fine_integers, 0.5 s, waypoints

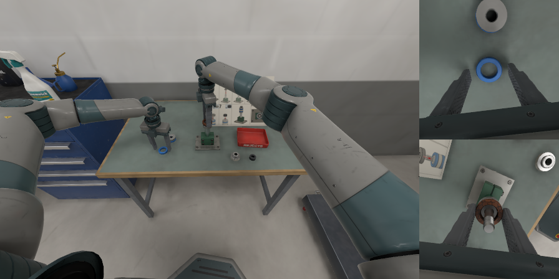R 724 111 944, 0 0 -100, -92 -40 0, 49. L 628 344 808, 0 0 -100, 0 -100 0, 70. Base. Head 8 45. Camera 137 15 1415, 69 10 -71, 14 -99 0
72396,11064,94446,26278,-17163,-12,4913,62832,34402,80801,31408,-76,-42,6999,0,0,0,1437,7884

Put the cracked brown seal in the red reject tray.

72620,10309,103318,26449,-16971,-78,3690,62884,34374,79446,31417,-82,-23,6999,3,0,0,1436,7873
